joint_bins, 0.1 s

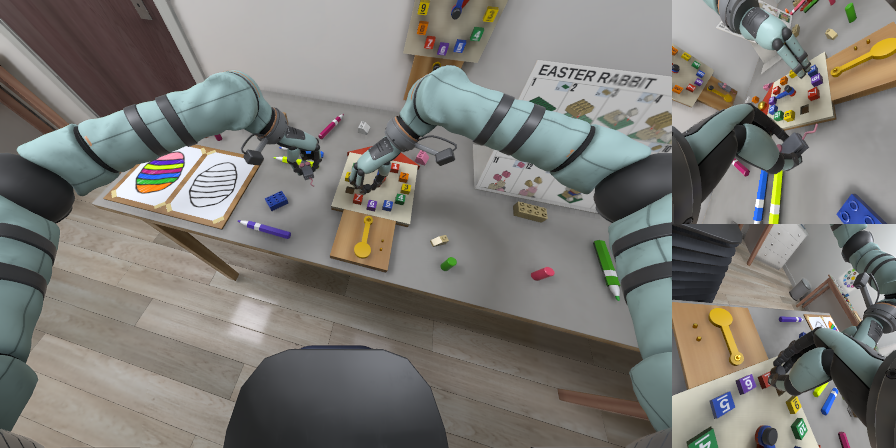R joints 84 52 -62 93 134 -81 -29, 520 -70 846, 0 -1 -100, -25 97 -1, 10, tips 12 27 104, 18 50 105, 3 50 105. L joints 84 53 -62 93 110 -65 3, 574 66 846, 0 0 -100, -34 94 0, 10, tips 13 -22 104, 13 -53 105, 6 -37 53. Torso joints 143. Base. Head 0 45. Camera 208 1 1234, 49 0 -87, 0 -100 0

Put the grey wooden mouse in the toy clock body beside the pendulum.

127 130 128 132 125 131 131 0 128 128 128 128 128 128 128 128 128 128 128 128 128 128 128 128 0 128 128 128 128 128 128 128 128 128 128 128 128 128 128 128
